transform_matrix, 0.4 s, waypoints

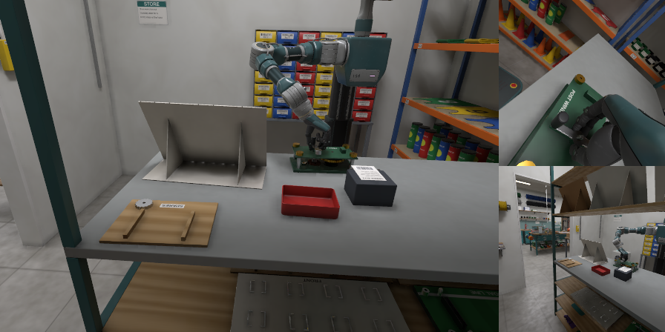R 465 -280 83, 0 -1 -100, 5 100 -1, 16, tips 15 27 124, 24 58 126, 7 59 125, -10 40 63, -21 39 57. Base. Camera 1528 -601 455, -92 5 -39, 5 100 2
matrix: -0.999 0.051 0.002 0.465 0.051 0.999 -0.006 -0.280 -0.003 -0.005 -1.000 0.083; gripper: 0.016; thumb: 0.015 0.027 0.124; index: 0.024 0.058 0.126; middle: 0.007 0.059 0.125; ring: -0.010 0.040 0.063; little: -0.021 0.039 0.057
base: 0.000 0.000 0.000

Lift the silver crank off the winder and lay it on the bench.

matrix: -0.999 0.052 0.003 0.466 0.052 0.999 -0.006 -0.281 -0.003 -0.006 -1.000 0.083; gripper: 0.001; thumb: 0.016 0.039 0.121; index: 0.023 0.050 0.124; middle: 0.006 0.053 0.124; ring: -0.010 0.041 0.058; little: -0.021 0.040 0.053
